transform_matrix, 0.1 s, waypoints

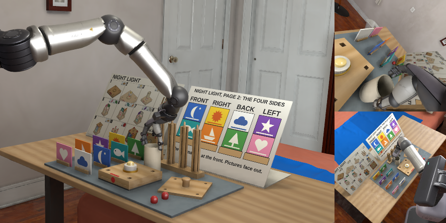R 388 -458 101, 0 0 -100, 50 86 0, 68, tips 13 -1 105, 20 79 105, 6 80 105, -8 34 55. Base. Camera -1076 -964 526, 94 29 -20, 31 -95 4
matrix: -0.865 0.502 -0.001 0.388 0.502 0.865 0.004 -0.458 0.003 0.003 -1.000 0.101; gripper: 0.068; thumb: 0.013 -0.001 0.105; index: 0.020 0.079 0.105; middle: 0.006 0.080 0.105; ring: -0.008 0.034 0.055
base: 0.000 0.000 0.000

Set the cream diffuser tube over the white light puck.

matrix: -0.868 0.496 -0.010 0.388 0.496 0.868 0.006 -0.458 0.012 0.000 -1.000 0.091; gripper: 0.056; thumb: 0.013 0.004 0.105; index: 0.020 0.072 0.105; middle: 0.006 0.074 0.105
base: 0.001 0.001 0.001
